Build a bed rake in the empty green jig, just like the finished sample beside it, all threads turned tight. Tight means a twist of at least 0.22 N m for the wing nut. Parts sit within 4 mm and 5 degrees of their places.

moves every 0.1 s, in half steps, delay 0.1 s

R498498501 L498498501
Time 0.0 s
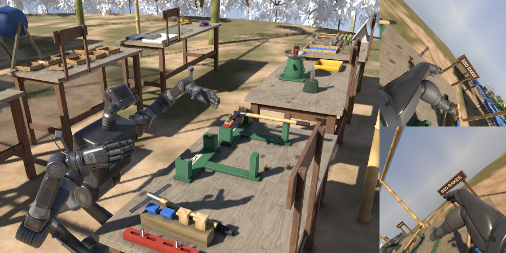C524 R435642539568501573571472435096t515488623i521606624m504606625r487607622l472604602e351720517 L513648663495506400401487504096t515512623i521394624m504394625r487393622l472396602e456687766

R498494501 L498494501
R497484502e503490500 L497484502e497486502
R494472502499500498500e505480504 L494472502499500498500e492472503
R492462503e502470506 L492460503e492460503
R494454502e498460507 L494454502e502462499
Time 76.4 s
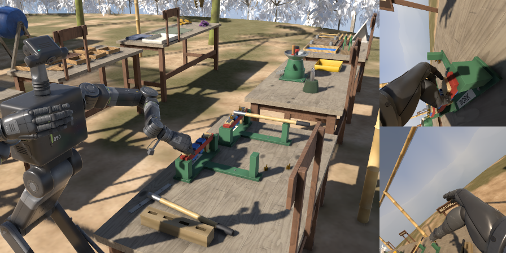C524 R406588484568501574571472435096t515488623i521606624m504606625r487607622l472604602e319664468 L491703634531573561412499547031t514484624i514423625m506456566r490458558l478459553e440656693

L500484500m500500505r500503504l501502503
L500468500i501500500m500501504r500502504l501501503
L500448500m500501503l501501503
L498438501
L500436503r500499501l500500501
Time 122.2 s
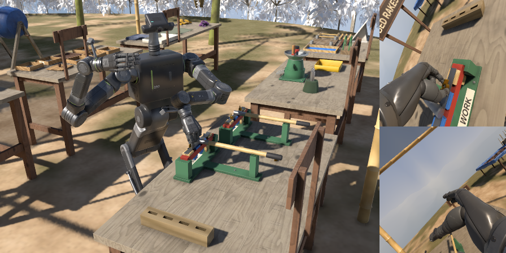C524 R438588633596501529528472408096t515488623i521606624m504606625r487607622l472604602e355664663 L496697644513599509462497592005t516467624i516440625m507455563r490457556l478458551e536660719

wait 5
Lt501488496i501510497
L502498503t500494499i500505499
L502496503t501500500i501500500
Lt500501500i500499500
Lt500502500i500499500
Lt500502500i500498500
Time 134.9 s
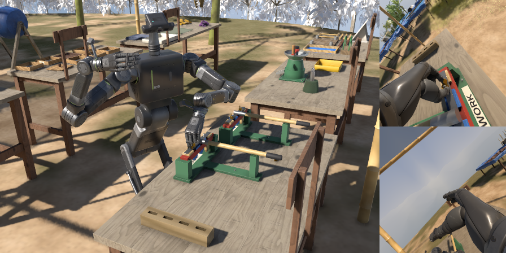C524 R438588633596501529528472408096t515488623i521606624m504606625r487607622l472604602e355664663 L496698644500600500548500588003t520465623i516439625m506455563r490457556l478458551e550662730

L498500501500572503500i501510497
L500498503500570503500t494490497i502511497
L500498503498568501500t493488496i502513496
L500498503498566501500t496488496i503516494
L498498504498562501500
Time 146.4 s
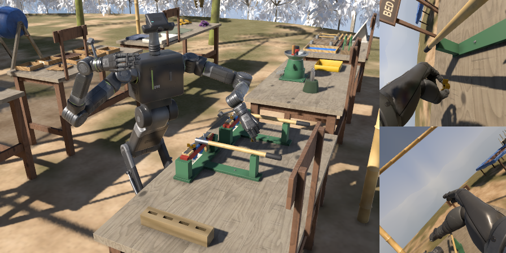C524 R438588633596501529528472408096t515488623i521606624m504606625r487607622l472604602e355664663 L572702668544589508482500598005t515469624i516442625m507455564r490458557l478459552e571658763

L396454513501506502500
L394454514501506502500
L394452514501508502500
L396452513500508500500
L397454511500506500500
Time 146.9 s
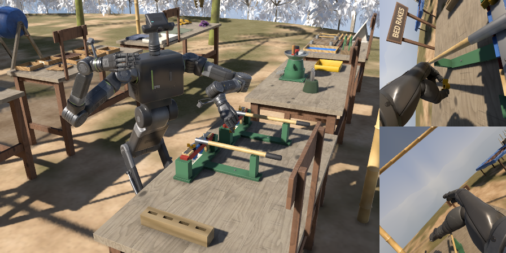C524 R438588633596501529528472408096t515488623i521606624m504606625r487607622l472604602e355664663 L545690671545589505488500599005t515468624i516442625m507455563r490457556l478458551e569656756

L396454513500506500500e471486436
L397456514501508502500e466480433
L401468513501508502500
L410488512500506500500
L435520510500504500500
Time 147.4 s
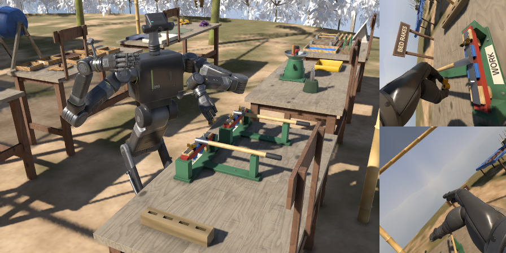C524 R438588633596501529528472408096t515488623i521606624m504606625r487607622l472604602e355664664 L519681673545589502494500600005t515468624i516442625m507455563r490457556l478458551e562653741

L461546508
L484550505
L497538502
L501524502
L501512502
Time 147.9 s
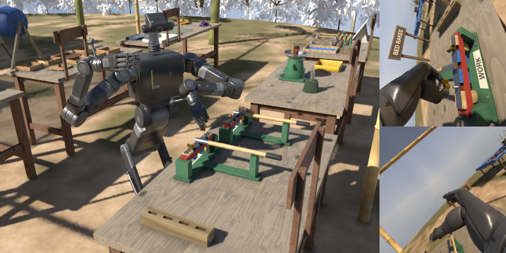C524 R439588633596501529528472408096t515488623i521606624m504606625r487607622l472604602e355664663 L511690674545589502495500600005t515468624i516442625m507455563r490457556l478458551e556659737

L501504502
Lt502488496
hold
hold
L502500503500500503500
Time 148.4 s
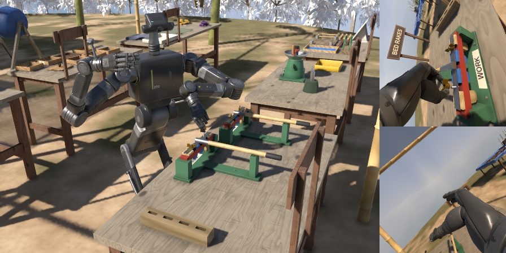C524 R438588633596501529528472408096t515488623i521606624m504606625r487607622l472604602e355664664 L511691674545589502495500600005t516468624i516442625m507455563r490457556l478458551e556660737

L504502505499500506500
L506506508499500508500
L506508508498500507500
L505510506
L500510503
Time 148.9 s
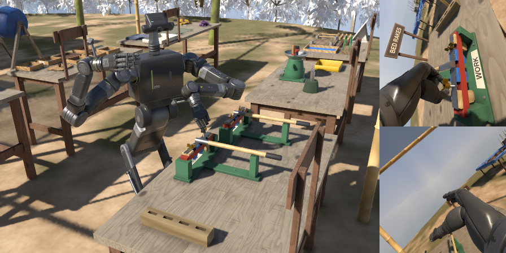C524 R438588633596501529528472408096t515488623i521606624m504606625r487607622l472604602e355664664 L512693675541591501495501600005t516468624i516442625m507455563r490457556l478458551e558662740

L501512502
L501512502
L501510502
L501510502
L501510502
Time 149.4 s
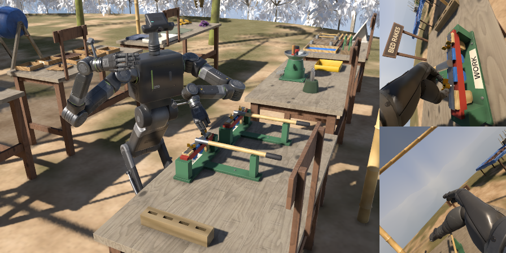C524 R438588633596501529528472408096t515488623i521606624m504606625r487607622l472604602e355664664 L512696675541591501495501600005t516468624i516441625m507455563r490457556l478458551e558663741

L500510503e500500500
hold
hold
L501498502
hold
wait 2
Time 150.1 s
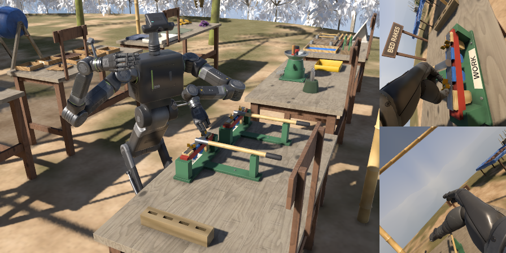C524 R438588633596501529528472408096t515488623i521606624m504606625r487607622l472604602e355664663 L512697675541591501495501600005t516468623i516441625m507455563r490457556l478458551e558663741

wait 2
Lt501494499i501506499
L500498503t499500500i500501500
Lt500501500i500499500
L501498502t500501500i500499500
Lt500502500i500498500
Lt501503500i500498500
Lt500509500i499490499m500502503r500501502l501502502
Lt499514500i499485499m500502505r501503504l500501503
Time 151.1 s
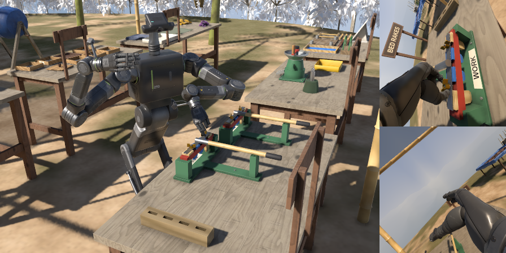C524 R438588633596501529528472408096t515488623i521606624m504606625r487607622l472604602e355664664 L512697675541591501496501600011t516472624i516438626m507455563r490457556l478458551e558663741

Lt499510501m499501508r500502506l501502505
Lt500505500i500493500r500501504l500501504
Lm500499505
L501492502m500500503r500500502l500500502
L502476503499500506500r500500502
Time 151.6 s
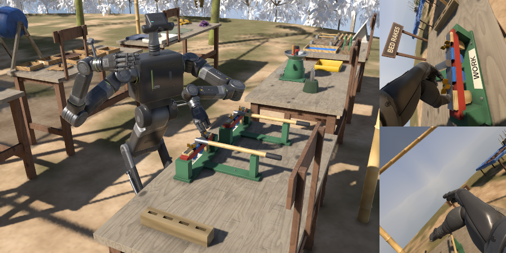C524 R438588633596501529528472408096t515488623i521606624m504606625r487607622l472604602e355664663 L512697675541591501495501600029t515483624i515423625m506456573r490460563l478460557e558663741

L504464505500500513500m500500501r500500502l501500502
L506474508500500523500r500500502
L507490509499500531500
L510500513500500536500l500501501
L510498513499502538500
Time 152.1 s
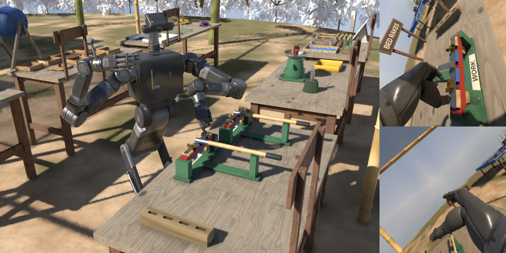C524 R438588633596501529528472408096t515488623i521606624m504606625r487607622l472604602e355664663 L512693676524597500495501600029t515483624i515423625m506456574r490460566l479460559e561663746

L509498511500500536500
L507502509498500530500
L505512506499500518500
L498518504
L490514500
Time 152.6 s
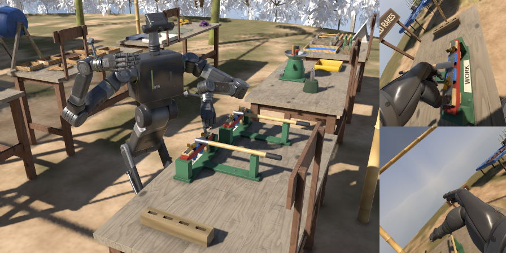C524 R438588633596501529528472408096t515488623i521606624m504606625r487607622l472604602e355664664 L513695678500600500496500600029t515483624i515423625m506456574r490460566l478461560e565667758

L481504502
L476500508
L475500517
L480498526
L487498535
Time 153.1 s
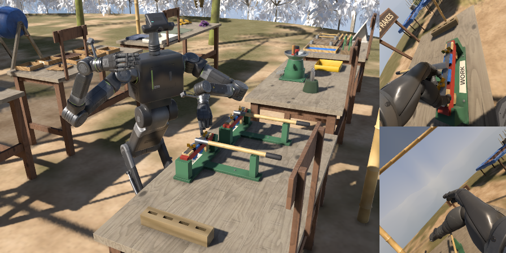C524 R438588633596501529528472408096t515488623i521606624m504606625r487607622l472604602e355664664 L508696679500600500496500600030t515483624i515421625m506456574r490460566l478461560e564669756

L501498540i501503500
L515500539
L529500528i501506500
L538500516i500507500
L541500501
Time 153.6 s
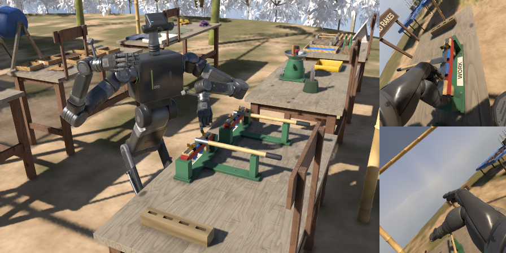C524 R438588633596501529528472408096t515488623i521606624m504606625r487607622l472604602e355664664 L510696687500600500496500600030t515484624i516421625m506456574r490460566l478461560e566669762

L539500488i499504500
L530498474
L520498464i499498500
L502500460
L487500464i498494500e489498463
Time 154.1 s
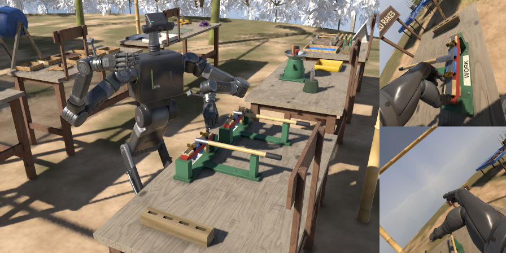C524 R438588634596501529528472408096t515488623i521606624m504606625r487607622l472604602e355664664 L516696682500600500496500600026t515484624i516429625m506456574r490460566l478461560e567667765

L475500474i498493500
L469500486i499493500
L463500501i500494500
L465498514
L474498528i501498501
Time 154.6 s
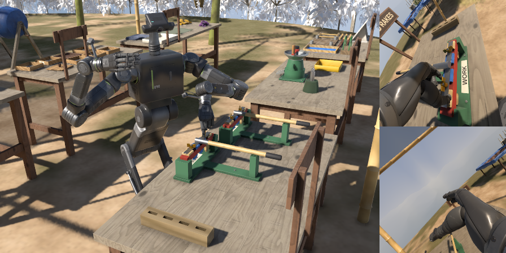C524 R438588633596501529528472408096t515488623i521606624m504606625r487607622l472604602e355664664 L510696678500600500496500600030t515484624i513420625m506456574r490460566l478461560e564668757

L485498537i502501501
L499498541i502503500
L512500539i502506500
L526500530i501507500
L535500519i500508500
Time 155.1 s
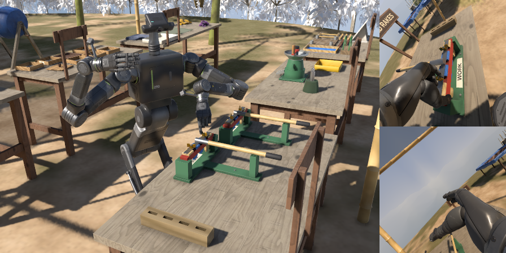C524 R438588633596501529528472408096t515488623i521606624m504606625r487607622l472604602e355664664 L508696686500600500496500600032t515484624i516417626m506456574r490460566l478461560e565669760

L541500504i499508499
L541500491i499507499
L534500476i498503499
L523500464i498499500
L507500459
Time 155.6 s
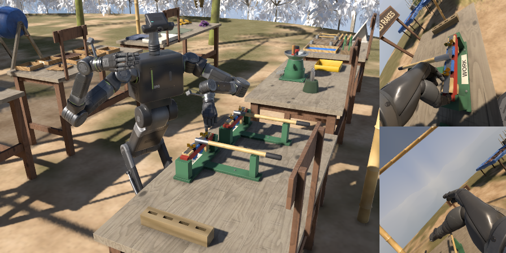C524 R438588634596501529528472408096t515488623i521606624m504606625r487607622l472604602e355664664 L516696685500600500496500600026t515484624i516429625m506456574r490460566l478461560e568667766

L492498463i499495501
L478498472i499494501
L471500482i499493501
L469500499i500494500
L475498510i500495500e496500488
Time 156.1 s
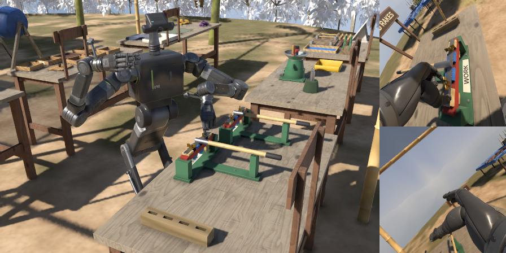C524 R438588633596501529528472408096t515488623i521606624m504606625r487607622l472604602e355664664 L512696677500600500496500600029t515484624i514423626m506456574r490460566l478461560e565668758

L486498511
Li501500500
L500498503
Li502502500
Li502503500
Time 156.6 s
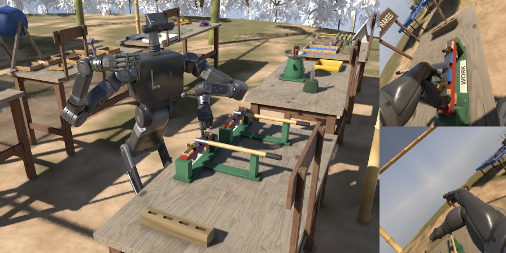C524 R438588633596501529528472408096t515488623i521606624m504606625r487607622l472604602e355664663 L509696679500600500496500600031t515484624i514419625m506456574r490460566l478461560e564668756

Li502503500
L498498504i501504500
L492498509
L485500517500500503500i501504500
L484500525
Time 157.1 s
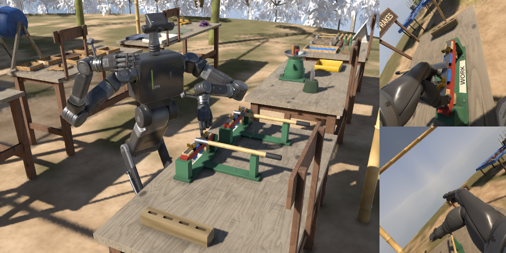C524 R438588633596501529528472408096t515488623i521606624m504606625r487607622l472604602e355664663 L508696679500600500496500600030t515484624i515421626m506456574r490460566l478461560e564669756

L490500533
L503498536
L517498535i500505499
L530498525
L537500515i499505499
